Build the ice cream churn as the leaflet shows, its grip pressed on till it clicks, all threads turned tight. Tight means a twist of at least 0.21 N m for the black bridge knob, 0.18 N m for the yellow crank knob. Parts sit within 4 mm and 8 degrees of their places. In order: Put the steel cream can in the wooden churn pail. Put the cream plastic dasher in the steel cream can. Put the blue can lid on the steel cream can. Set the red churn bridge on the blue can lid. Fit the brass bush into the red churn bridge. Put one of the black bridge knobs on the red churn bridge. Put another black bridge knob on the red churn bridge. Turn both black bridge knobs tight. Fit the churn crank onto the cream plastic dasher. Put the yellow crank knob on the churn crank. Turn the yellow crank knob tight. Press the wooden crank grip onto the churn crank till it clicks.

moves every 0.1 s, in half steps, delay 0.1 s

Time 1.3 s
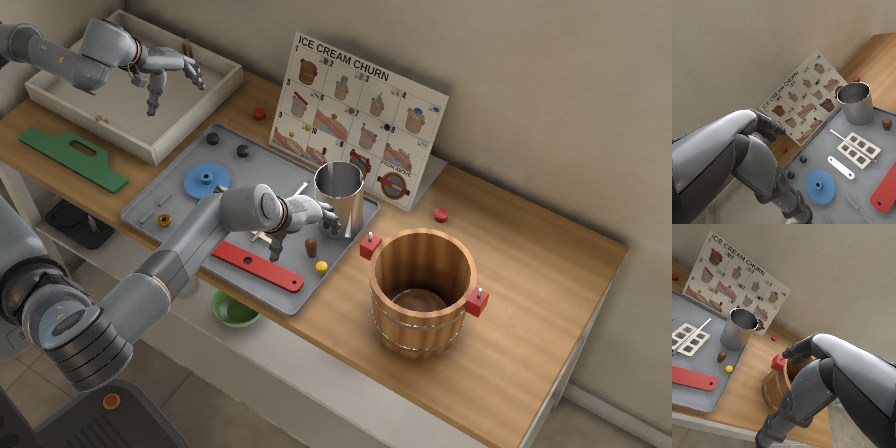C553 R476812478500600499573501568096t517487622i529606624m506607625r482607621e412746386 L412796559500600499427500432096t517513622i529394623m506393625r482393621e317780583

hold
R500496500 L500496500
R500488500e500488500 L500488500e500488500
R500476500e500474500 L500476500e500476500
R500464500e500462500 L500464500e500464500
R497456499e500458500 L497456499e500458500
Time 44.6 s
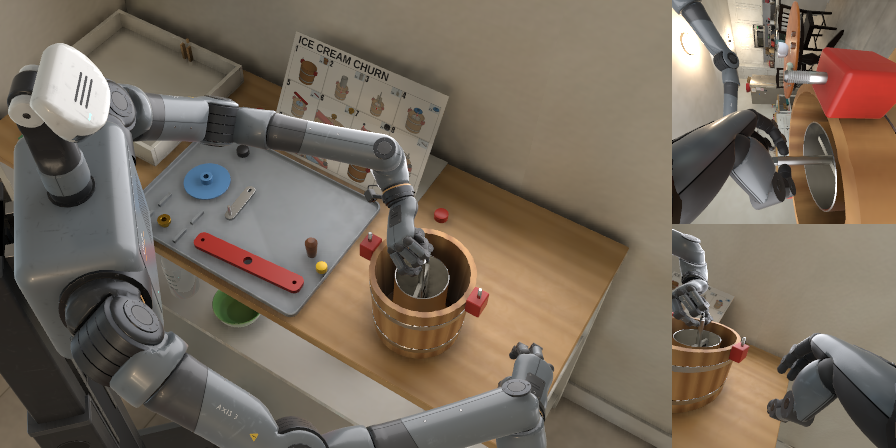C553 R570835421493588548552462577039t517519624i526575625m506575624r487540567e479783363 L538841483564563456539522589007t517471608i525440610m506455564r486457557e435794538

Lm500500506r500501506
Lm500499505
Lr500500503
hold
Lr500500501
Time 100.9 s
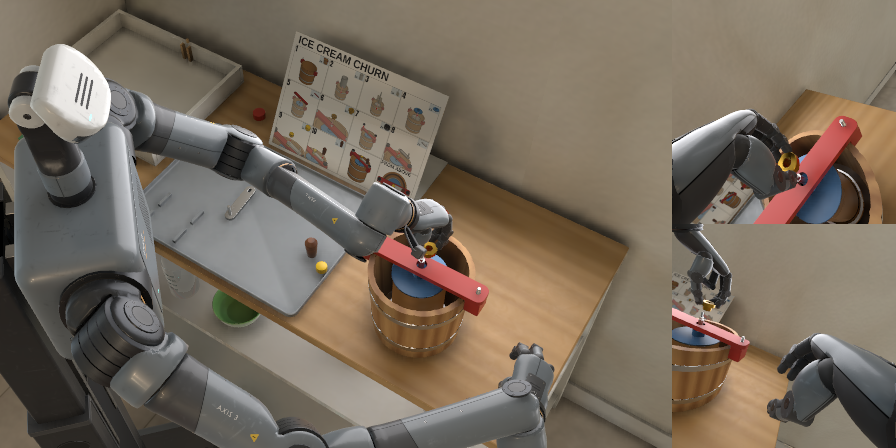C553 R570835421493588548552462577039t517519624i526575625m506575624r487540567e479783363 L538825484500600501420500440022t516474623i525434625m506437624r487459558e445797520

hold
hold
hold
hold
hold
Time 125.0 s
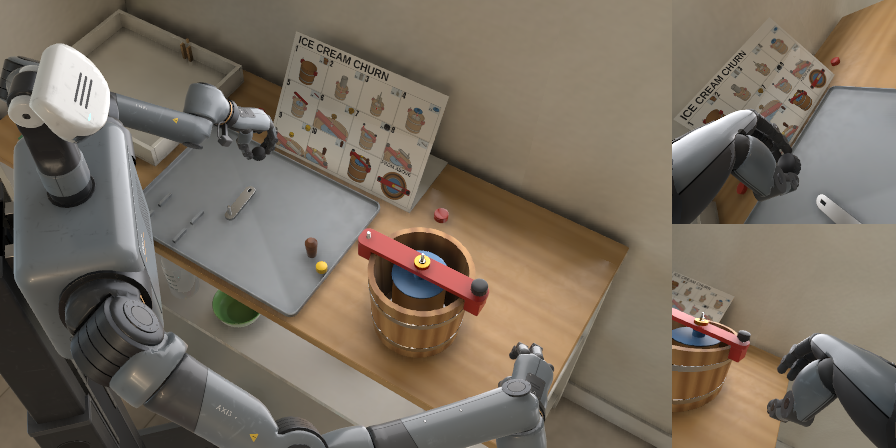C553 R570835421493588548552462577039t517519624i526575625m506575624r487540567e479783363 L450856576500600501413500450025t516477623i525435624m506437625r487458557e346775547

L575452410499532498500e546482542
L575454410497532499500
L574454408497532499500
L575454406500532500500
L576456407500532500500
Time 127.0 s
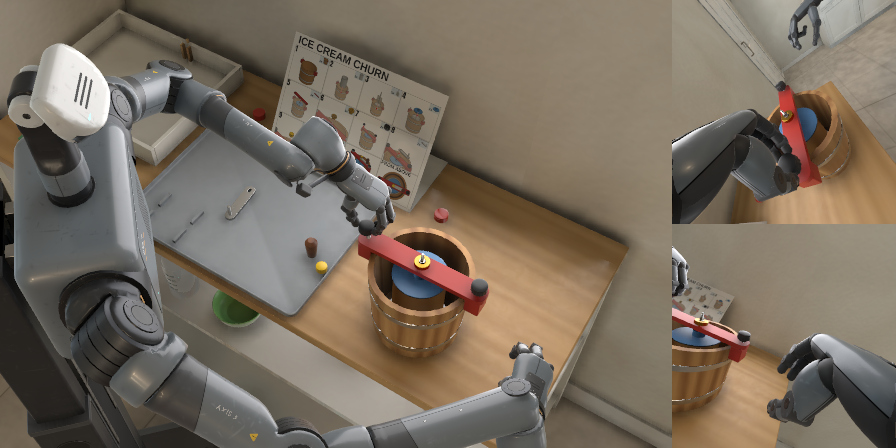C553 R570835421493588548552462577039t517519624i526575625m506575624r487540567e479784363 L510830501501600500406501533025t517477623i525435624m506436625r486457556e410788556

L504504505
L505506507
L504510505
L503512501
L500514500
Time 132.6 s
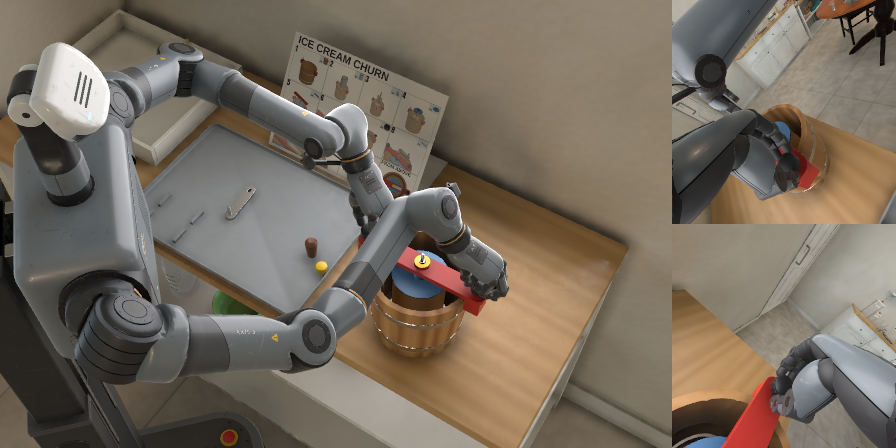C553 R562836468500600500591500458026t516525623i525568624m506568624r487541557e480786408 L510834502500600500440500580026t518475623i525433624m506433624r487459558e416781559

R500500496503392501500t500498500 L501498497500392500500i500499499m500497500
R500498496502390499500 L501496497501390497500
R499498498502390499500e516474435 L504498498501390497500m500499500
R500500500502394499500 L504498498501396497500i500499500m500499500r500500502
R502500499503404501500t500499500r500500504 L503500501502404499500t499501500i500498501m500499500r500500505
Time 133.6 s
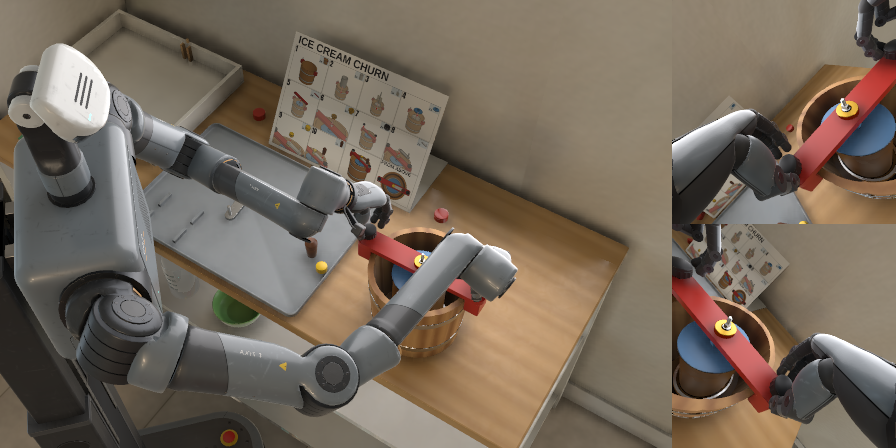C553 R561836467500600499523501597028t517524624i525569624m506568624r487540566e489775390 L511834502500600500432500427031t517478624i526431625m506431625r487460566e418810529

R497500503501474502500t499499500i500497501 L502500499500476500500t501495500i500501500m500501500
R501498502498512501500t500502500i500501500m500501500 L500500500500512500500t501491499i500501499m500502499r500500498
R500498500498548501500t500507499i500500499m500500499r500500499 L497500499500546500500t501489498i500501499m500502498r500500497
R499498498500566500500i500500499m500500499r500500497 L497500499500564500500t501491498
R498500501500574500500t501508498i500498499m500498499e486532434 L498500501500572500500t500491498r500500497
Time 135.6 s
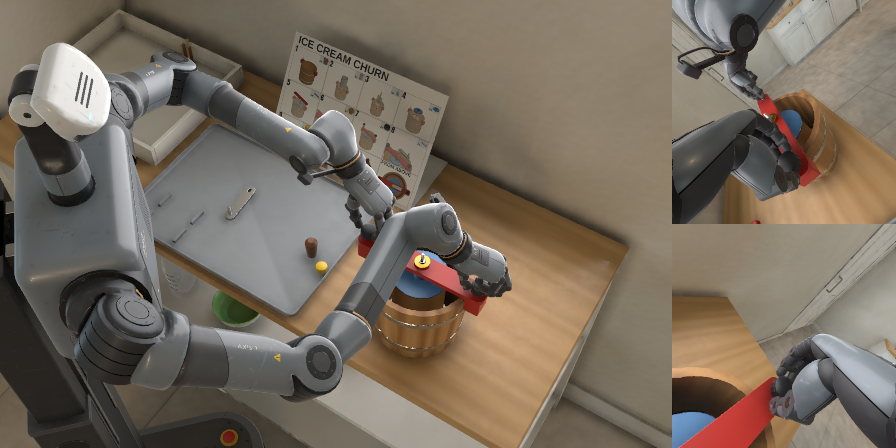C553 R562836468500600500600500495029t516523623i526569624m506568624r487540560e483786395 L510834502499600500415499552029t518477623i526431624m506431624r487458558e411786557

R500498500502390499500t501499500m500503500r500500502 L503498501501392497500
R500500500503398501500i500501500r500500504 L504498500501398497500i500499500m500498500r500501501
R502498499503406501500i500501500m500502500r500500505 L504498498501406497500t499501500i500498500r500501504
R502498499503412501500t501503500i500499500m500498500r500500505e526450515 L502498499502412499500t498500500i500499501m500501500r500501508
R501498502502420499500t500505500i500496500m500495500 L500498500502420499500i500502501m500504501
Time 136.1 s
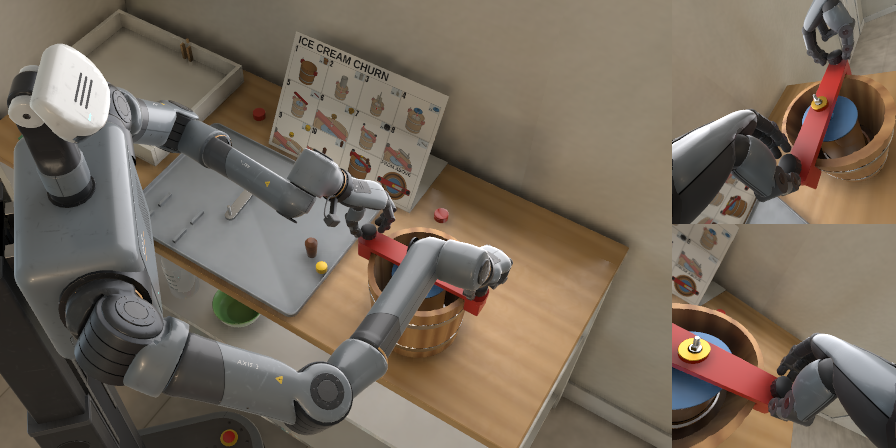C553 R561837467500600499560501580034t516521623i526571624m506572624r487540563e486780383 L511834502500600499408500460032t518478623i526431624m506429624r487459560e413804541

R501496502502426499500 L500498500502426499500t499500500i500502501
R497498503501430502500t500499500i500496500m500495500 L500500500502432499500i500504500m500504500
R495498504501450502500i500496500 L500500500502452499500t500499500i500501500m500501500e532506458
R495498504501478502500t500503500i500499500m500500499 L500500500501478502500t501494499i500502499m500502499r500500499
Rt500509499i500499500m500499499r500500499 Lt501490498i500503499m500504498r500500497
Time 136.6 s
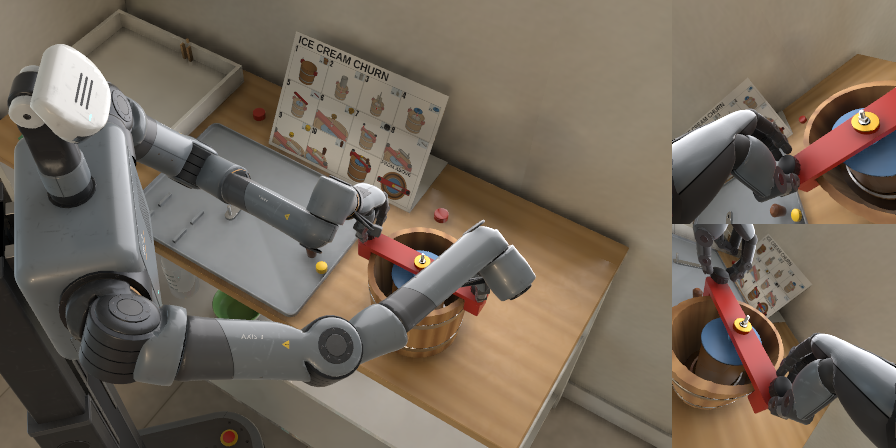C553 R562836467500600500504500600028t517523624i525567624m506566624r487540566e490771398 L511834502501600500447500415029t517478623i525433625m506433625r487460566e422810525

Rt501513498i500498499m500497499r500500497 Lt501489498i500504499
L498498501500502500500m500504499r500500497
R503498501500522500500t501511497i500496499m500494498r500500497 L501500502500522500500r500500497
R503498501497550499500r500500497 L501500502500550500500i500503500m500505499
R503498501497566499500 L498500501500566500500t500491499r500500497
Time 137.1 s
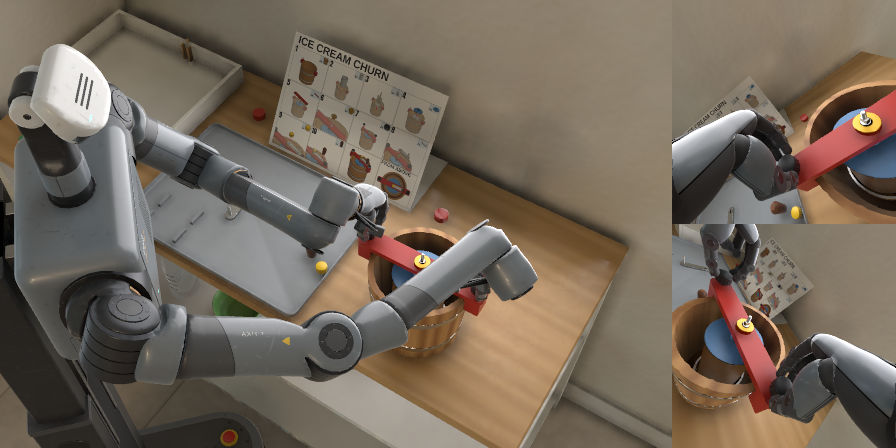C553 R561836467500600500505500600024t517525624i525565624m506566624r487540563e490771397 L511834502500600500446500416024t517475623i525435624m506434624r487459562e422809526

R503498501500574500500t500511498r500500497 L498502501500572500500t500490498r500500497
R503498501500578500500r500500497 L499502503500576500500e461468568
R503498501500582500500 L499504503498580501500i500503499r500499497
R503498501500590500500e480538498 L499504503499588503500
R503500501500596500500r500501498 L499504503501596502500
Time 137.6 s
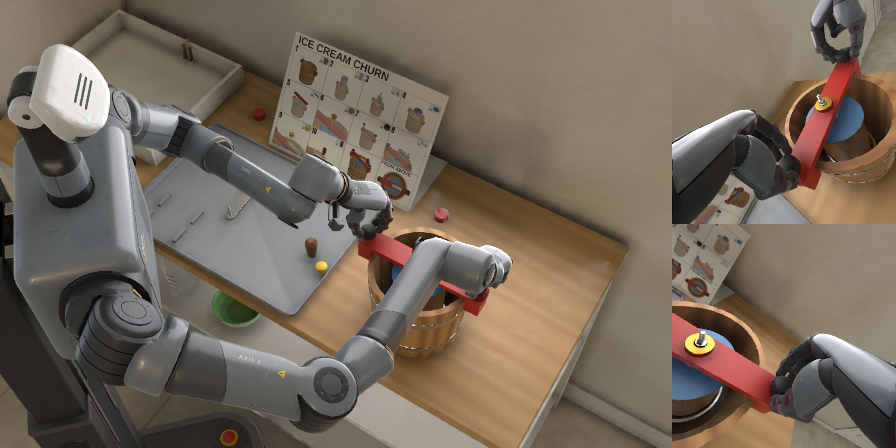C553 R561836467499600499567501575024t517525624i525565624m506566624r487540559e488777382 L511834502500600500406500467024t518475623i525435624m506435624r487459558e412803542

R502500499500602500500 L497506503498602501500t499491498r500499499
R502500499498608501500 L498506505498606501500
R502502499498610501500r500502499e492508590 L499506507498606501500
R502502499496608502500t501510497i500497499 L499508507499604503500r500499500e543438525
R499502498496582502500t500505499i500499500m500497499r500501500 L500506506498580501500t499496499i500502499m500502499
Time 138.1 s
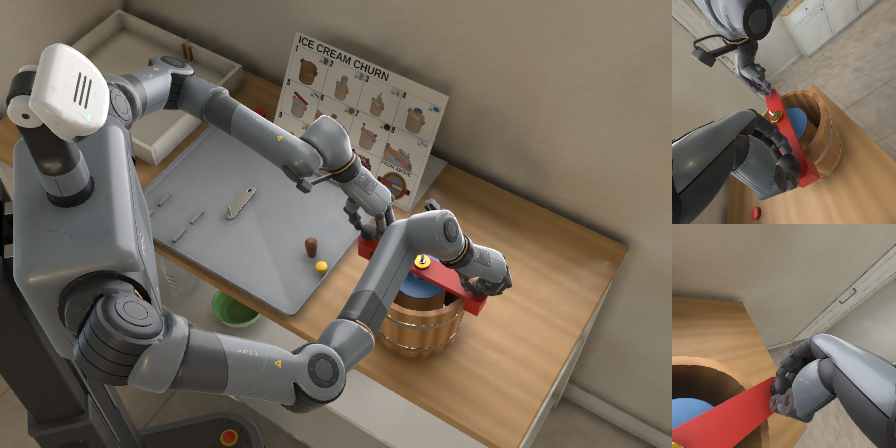C553 R562836468500600501599500489024t517526624i525565624m506566624r487541557e483785396 L510834501500600501418500557024t518475623i525435624m506434624r486458556e412784558

R499502498496542502500t499500500i500501500m500501500r500499501 L500506506498542501500t500501500i500501500m500501500r500501500
R499500498498488501500t500499500i500501500 L502506504500488500500t500501500i500499500m500499500r500501500e490514496
R499500498500434500500t500498500i500502500m500502500 L501506502501436502500t499502500i500499500m500498500e460546487
R499500498502402499500t500498500i500502500m500502500 L500502500500404500500t500502500i500499500m500498500
R499498498502390499500t500497500i500504500m500504500e512494400 L501498497501392497500t500504500i500498500m500497500
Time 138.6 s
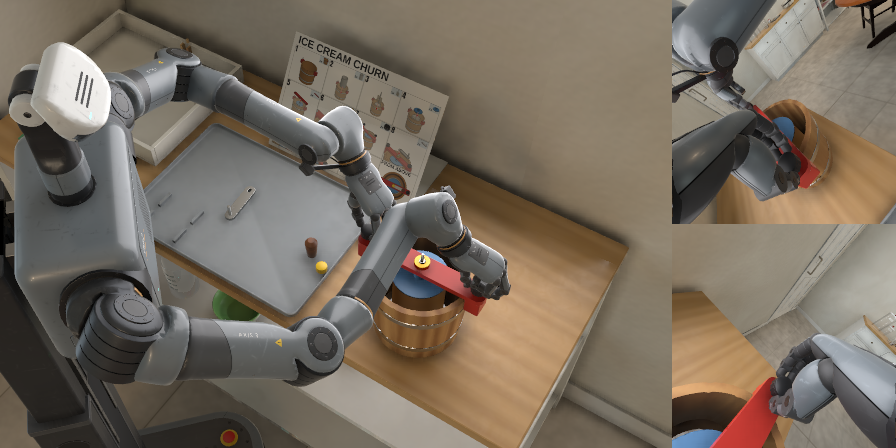C553 R562836468500600500596500473027t517524624i525567624m506568624r487541557e483784401 L510834502500600500428500569028t518476623i525432624m506433624r487458556e414784558

R499498498500390500500t500497500 L503496497501390497500t500502500m500497500
R500500500500392500500r500499501 L504498498501394497500i500498500r500500501
R501500502503398501500t500499500i500502500m500501500r500499504 L503498501501400497500t499500500i500498500m500497500r500501505
R501498502503408501500r500499505 L503498501501410497500i500498500r500502506
R500498500503416501500t500501500r500499506e521456509 L502498499502418499500i500498500r500502506
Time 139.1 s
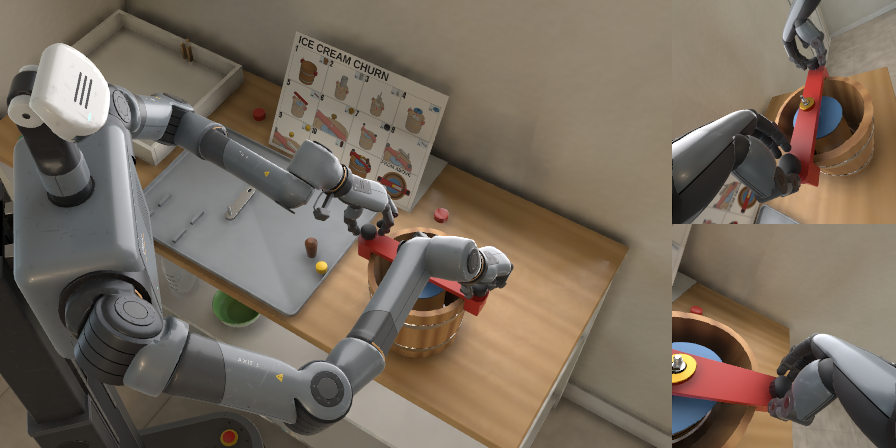C553 R561837467500600499575501566035t517520624i526571624m506572624r487541559e486780383 L511834502500600500402500479034t518479623i526429624m506429624r487458558e410802544

R500498500502422499500t500507500i500497501m500496501r500500506 L500498500502422499500t500495500i500504500m500505500r500501506
R501496502502426499500t500506500 L500500500502426499500m500505500e541522437
R497498503503428501500t500506500i500496500m500495500 L500500500500428500500t500499500m500505500
R497498503503440501500t500501500i500497500 L500498500500440500500t500502500i500504500m500505500
R497500503503466501500t500505499i500498499 L503498501502468499500t500497500i500501500m500501500
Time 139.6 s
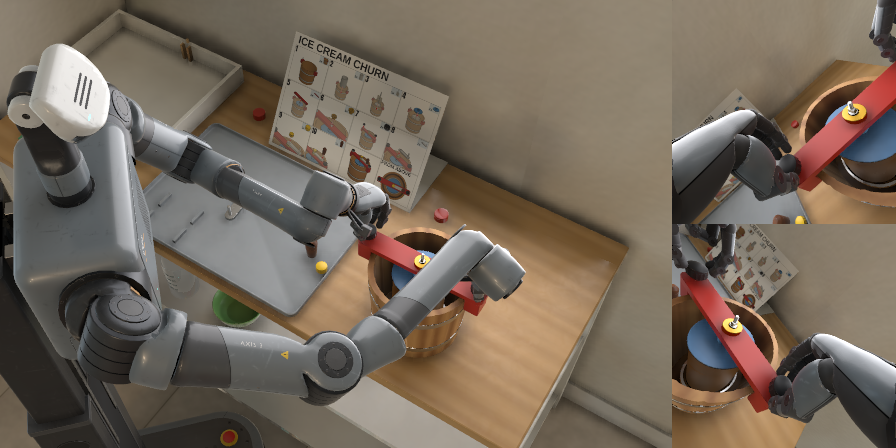C553 R562836467500600499520501598029t517524624i526569625m506569625r487540566e490771393 L511834502500600500434500424029t517477623i525432624m506432624r487460566e420810527

R499500503500500500500t500509498i500497499m500497499r500500497 L501500502502502499500t501492499i500502499m500502499r500499498
R501498502498538501500t500512497i500496499m500497499 L497502499500536500500r500500497
R501498502498562501500r500500497 L497502499500560500500t501493499e468486559
R501498502500572500500t501512497i500495499m500496498r500500497 L498502501501570502500t500494499i500501500m500503499r500500497
R502498504500574500500t502511498r500500497 L499502503499574503500t499493499i500502500r500500497
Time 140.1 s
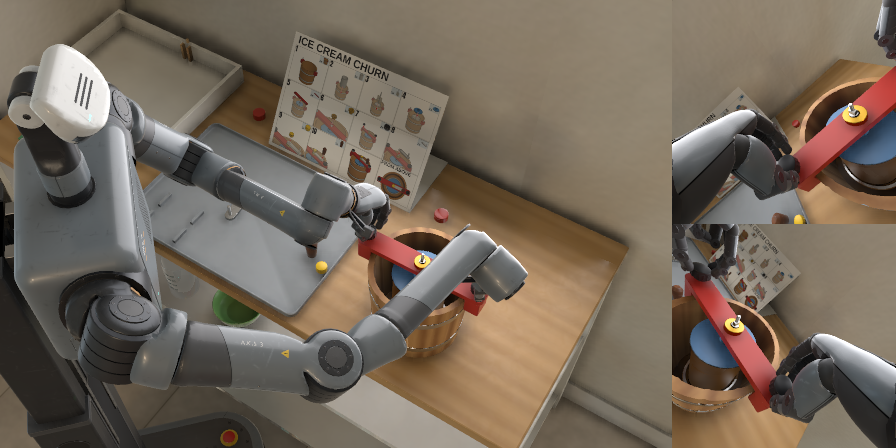C553 R561837467499600499524501597024t516526623i525567624m506566624r487540564e490772389 L511834502500600500432500427025t518475623i525434624m506433624r487460564e418809529

R502498504500578500500 L499502503498576501500t499492498i500503499m500504498
R502498504502584499500m500496499r500500497e486530486 L499504503500582500500r500500497
R502498504500592500500 L499504503500592500500i500502500
R503500503500600500500 L498504505498600501500t498492498m500503499r500499497
R503500503497606499500r500501498 L498506505498604501500
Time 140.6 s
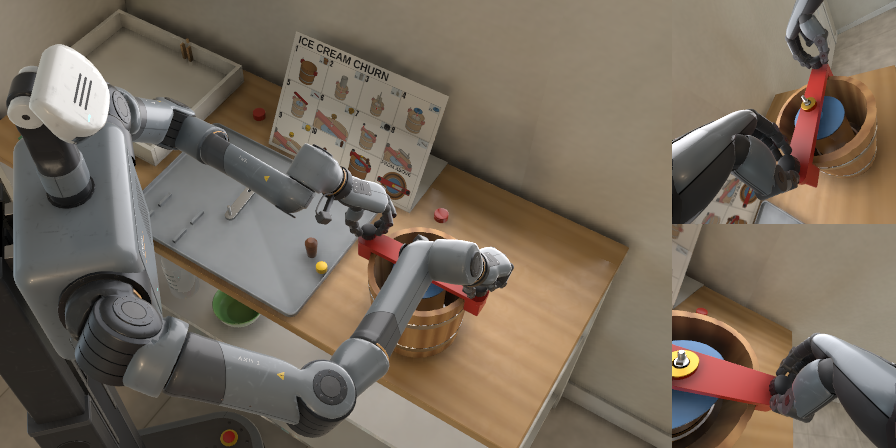C553 R561836467499600500584501555024t516526624i525567624m506566624r487540559e487778382 L511834501500600501400500493024t518475623i525435623m506434623r487460560e410800546

R503500501497610499500 L499506507498606501500r500499498
R503502501498608501500 L501506508499606503500
R501502502498598501500t502508498i500496499m500497499 L501506508499596503500t499495499m500503499r500499499
R500502500498562501500t501502500i500499500m500499500 L503506507498560501500t500499500i500501500m500501500r500500501
R500502500498518501500t500499500i500501500m500501500r500500501e502490521 L502506506498518501500t500501500i500499500m500499500
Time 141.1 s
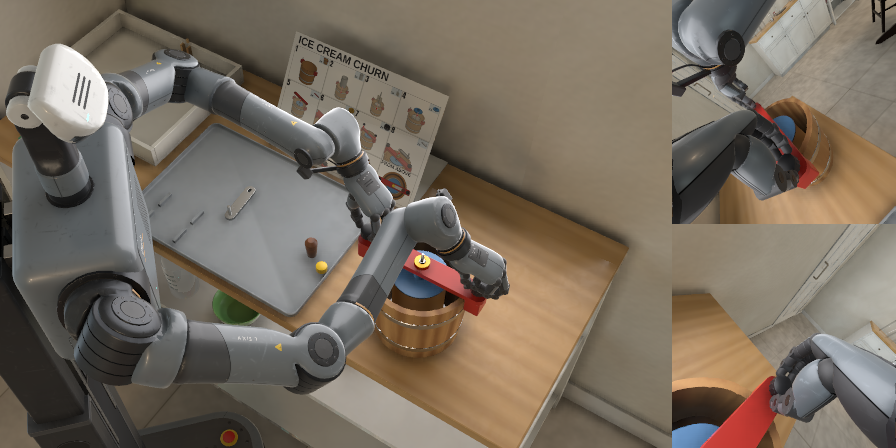C553 R562836467500600501593500463024t516526624i525566624m506566624r487541557e484783403 L510834501500600501436499577024t518474623i525434624m506433624r487458557e416782558

R503500501498464501500t500499500i500502500m500501500 L502506504500462500500t499502500i500499500
R503500501498420501500t500498500i500502500m500502500 L503504501500420500500t499502500i500498500m500498500e458534494
R499500498500398500500t500498500i500503500m500503500 L501500497499400498500t500503500i500499500m500497500
R498500496500390500500t500496500i500504500m500505500r500499502 L501498497499392498500t500502500
R499500498500392500500t500497500r500499505e511474428 L501496497501392497500
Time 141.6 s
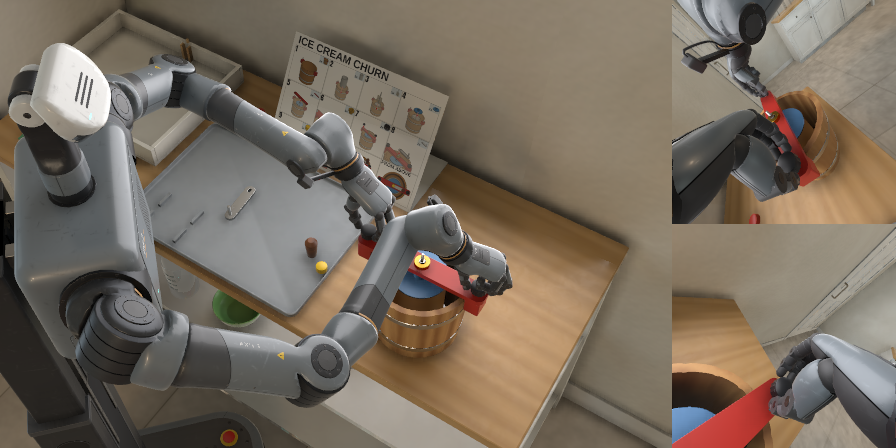C553 R562836468500600500600500491029t516523624i525569624m506568625r487541558e485783392 L510835502499600500417499555029t518477623i526431625m506431624r487459558e411787557

R499500498503396501500t501499500r500499506 L504496498501396497500
R502498499503406501500r500500505 L504498498501406497500i500499500
R502500499501416502500r500500504 L502500499501416497500t499500500i500498500m500499500r500501504
R500500500501420502500t500504500i500499500m500498500e517462521 L501500502502422499500i500502500m500500501r500501509
R500498500503424501500t500507500i500496500m500495500 L501498502502426499500t499496501i500505500m500503501r500501508e543526441
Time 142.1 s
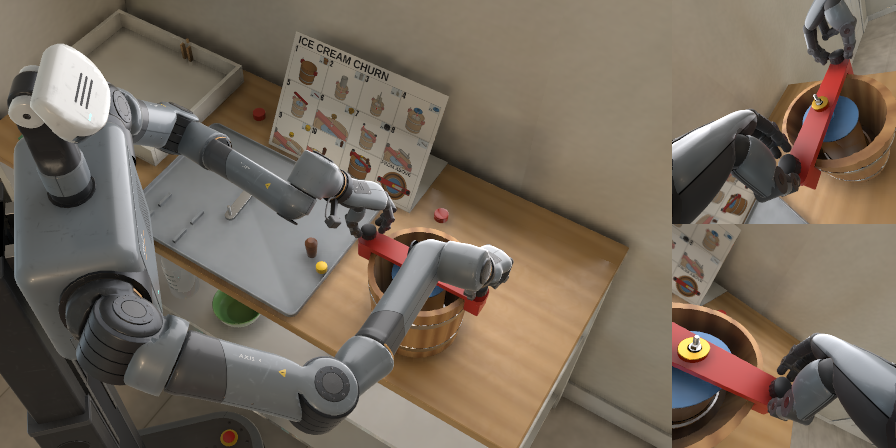C553 R561837467500600499560501580036t517520624i526572624m506572625r487540565e489774382 L511834502500600499409500459033t518478623i526430625m506429624r487459559e412804540

R500496500502428499500m500495500 L500498500502428499500t500501501
R499498503500430500500t500501499i500496500m500495500 L501498497500430500500i500504500m500505500
R497500503501448502500i500496500m500496500 L502498499500448500500t501497500i500501500m500501500
R495502504501476502500t500503499i500499500m500499500 Lt500493498i500502499m500501499r500500499
R498498501498512501500t500508499i500499500m500499499r500500499 L498500501501512502500t500488498i500504499m500503499r500500497
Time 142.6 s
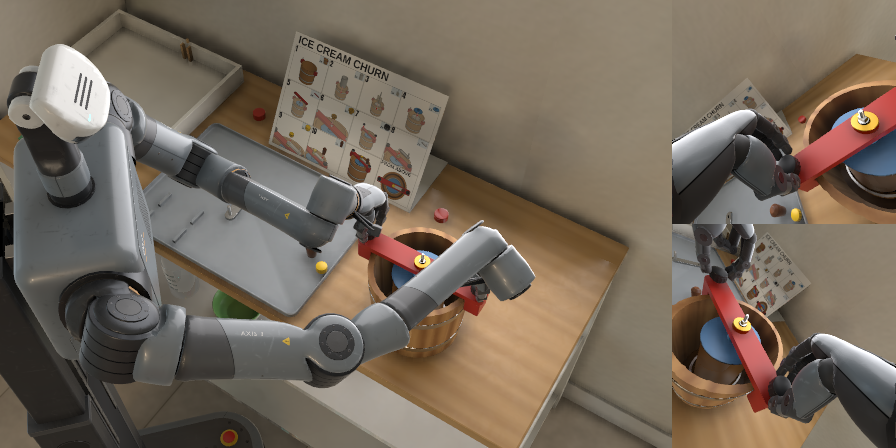C553 R562836467501600500501500600027t517523624i525567625m506566625r487540566e491769398 L511834502500600500450500414029t517479624i525435625m506433625r487460567e422810525

R500496500498546501500t500512498i500498499m500498498r500500497 L497500499501544502500t501489498i500504499m500504499e479488543
R500498500500564500500t500512498 L498500501500562500500t501489498i500505499m500504499r500500497
R499498503500570500500t501509498r500500497 L498502501500570500500t500489498r500500497
R499500503501574502500t502509498i500496499m500497499r500500497e485528454 L499502503500576500500r500500497
R500500504501578502500t502510498i500495499m500496499r500500497 L499502503500578500500r500500497
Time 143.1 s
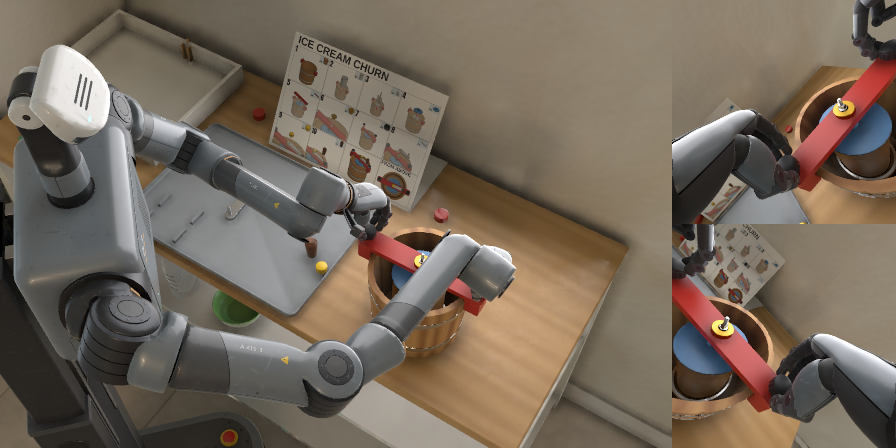C553 R562837467500600499539501592025t516526624i525568624m506566624r487540563e490771385 L511834502500600500421500438024t518475624i525436624m506434624r487460563e417807535

R502498504500584500500r500500497 L497502503498584501500r500500497
R502500504500594500500r500500497 L497504503499594503500
R502500504500602500500t502511498 L498504505498600501500r500499497
R502500504498608501500r500501498 L498506505498606501500
R501502502498610501500 L499506507498608501500
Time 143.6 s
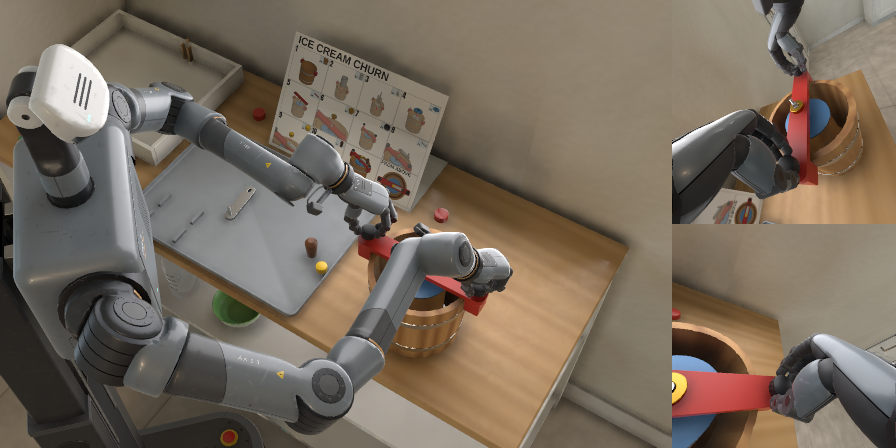C553 R561837467500600500594500535025t516526624i525567624m506566624r487540559e486780385 L510834501500600500401499515024t518475624i525436624m506434624r487460559e409794551

R503502501498608501500 L499508509498606501500r500499499
R501502502496592502500t502507499i500497500m500498500 L499506509498588501500t499494498i500503499m500502499
R501502502496556502500t500501500i500499500m500499500 L501506508498552501500t500499500i500501500m500501500r500500501
R501502502498506501500t500499500i500501500m500501500 L502506506500506500500t500502500i500500499m500499500r500501501
R501502502498450501500t501499500i500502500m500502500e511504443 L503506503503452501500t499502500i500499500e468538490
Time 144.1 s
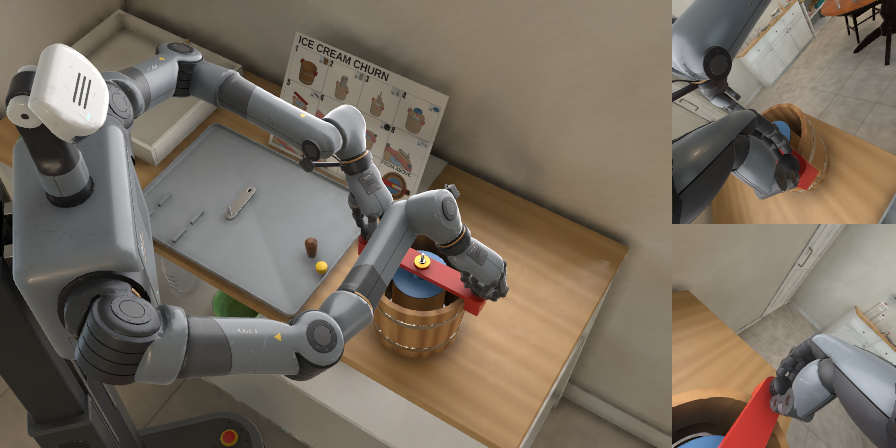C553 R562836467501600501589500454025t515525624i525567625m506566624r487541558e483782407 L510834501500600500443500582025t518475623i525435625m506433624r487458557e417779559

R500502500499410503500t501498500i500503500m500502500 L503504503500412500500t499502500i500499500m500498500
R499500498501394502500t501498500i500503500m500502500 L503500501499394498500t499503500i500499500m500498500e456572467
R499500498500390500500t500497500i500503500m500503500 L502496499501390497500t500504500i500498500m500496500
R498500496500392500500t500497500i500501500 L502496499501392497500t500503500i500498500m500497500
R501500497501398502500i500501500r500499502e513462460 L501498497501398497500i500498500
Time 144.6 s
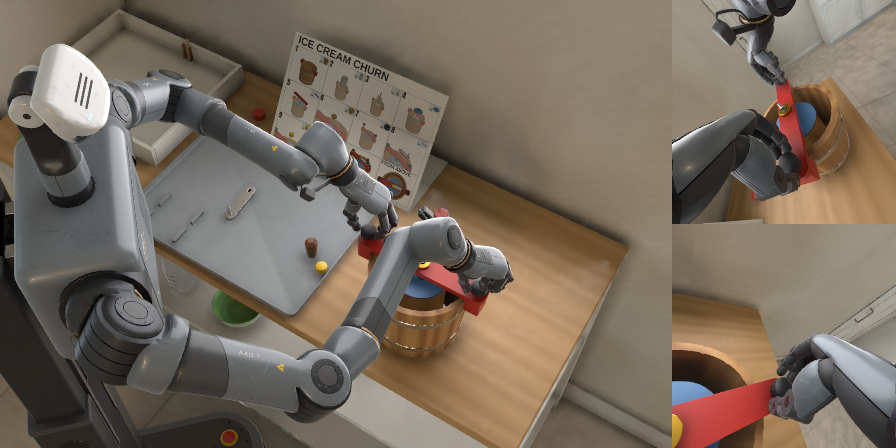C553 R561836468500600500596500528032t516522624i526571625m506569624r487541558e486782387 L510835502499600500402499522032t517479624i525431625m506430624r487459558e409794552

R502500499503408501500t500499500m500502500r500499505 L502500499501408497500i500497500r500500503
R503500497503418501500t500501499i500501500r500499506 L502498499501420497500t500499500r500501505
R501500497501422502500t501507499i500497500m500497500r500500507e514466524 L502498499502424499500t499495500i500504500m500503500r500501508
R501498502500426500500i500495500m500495500 L500498500502426499500t499494500m500504500e543524441
R497498503500430500500 L500500500502430499500m500504500
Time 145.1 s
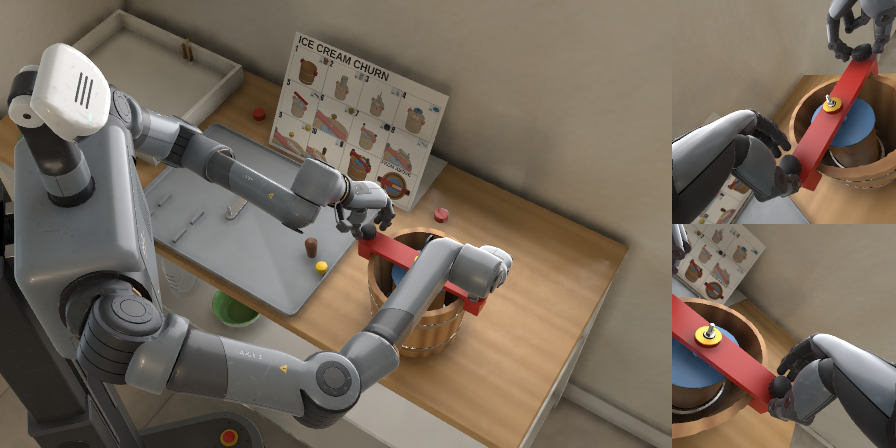C553 R562837467500600499543501590034t516522624i526572625m506572624r487540564e490773384 L511834502500600500418500443034t517479624i526429625m506429624r487460563e415808534

R496500502501432502500t500499500i500495500m500495500 L500500500500434500500t500501500i500504500m500504500
R497500503503456501500t499502500i500499500m500500499 L502500499500456500500t501499500i500501500m500502501
R495500504501482502500t500506499i500498499m500499499r500500498 L503500501t501495499i500502500m500501500
R498500501t500512498i500497499m500498499r500500497 Lt501490498i500503499m500502499r500499498
Lt501487497i500504498m500503498r500500497
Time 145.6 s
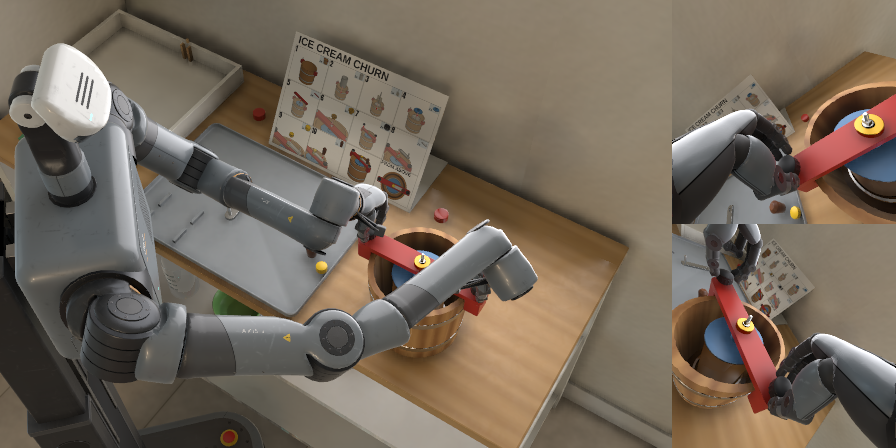C553 R562836467500600500499500600028t517522624i525566624m506566624r487540566e491769399 L511835502500600500452500412027t516477624i525434625m506433625r487460566e422811523

Rt500511498i500496499m500496499r500500497 Lt501489498
Ri500495499r500500497 Lt501489498i500505499m500505498r500500497
Rt501511498m500496499 Lr500500497
R501498502500514500500r500500497 L499500503500512500500
R503498501500540500500i500496499 L499500503501538502500r500500497
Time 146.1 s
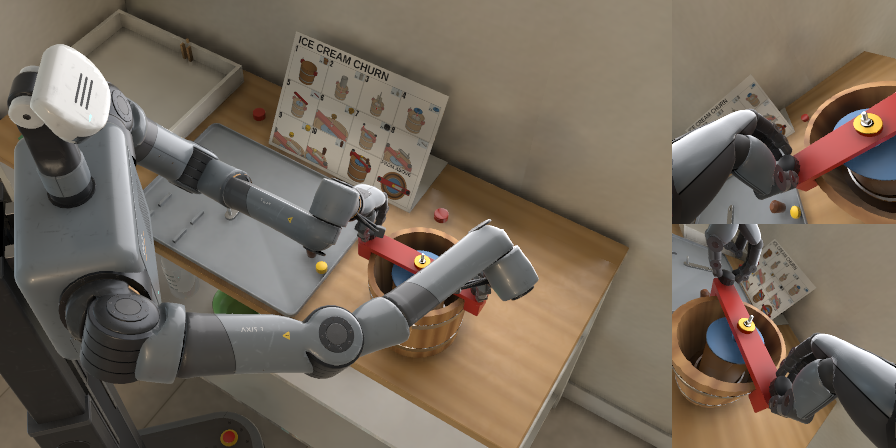C553 R561836467500600500498500600025t517524624i525565624m506566624r487540562e491769400 L511835502500600500451500413024t517475623i525435624m506433624r487460562e422811523

R503498501500562500500r500500497e500506418 L498500501501560502500e467484557
R501500502500570500500e497506430 L499502503500570500500
R501500502500574500500e486530452 L499502503498574501500t500489498m500504499r500499498
R501500502500578500500r500501499e478550472 L499502503498576501500
R503500501500582500500 L499504503500582500500
